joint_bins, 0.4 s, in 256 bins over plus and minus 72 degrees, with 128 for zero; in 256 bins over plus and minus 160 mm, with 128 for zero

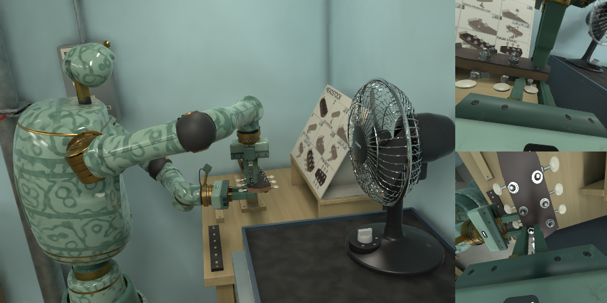R joints 120 41 -110 96 -105 100 -48, 515 -218 218, -1 0 -100, 93 -36 -1, 12. L joints 55 -12 -86 80 -22 -79 -72, 516 -215 172, 93 -37 1, -37 -93 0, 24. Torso joints 296. Base. Camera 123 -1350 735, 26 91 -33, 95 -30 -9

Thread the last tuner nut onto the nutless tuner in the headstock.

123 129 135 128 122 134 218 0 128 128 128 128 128 128 128 0 128 128 128 128
